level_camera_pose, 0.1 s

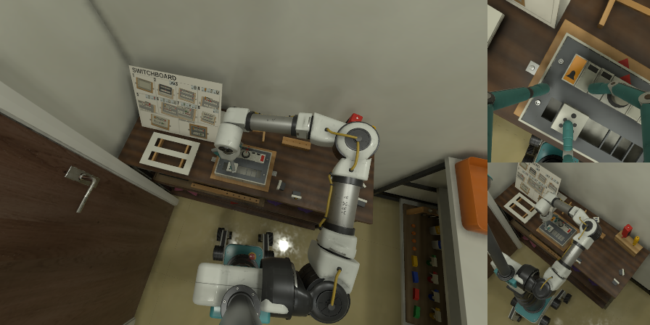R -65 873 354, -5 98 17, 97 9 -24, 62, tips 0 -38 200, 33 19 199, -32 17 197. Base. Camera 953, 0 93 36, 100 0 0
R484718339495598517597509476062t500500500i500500500m500500500 B500500500

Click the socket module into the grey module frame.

R484721339495598517597509476063m499502503
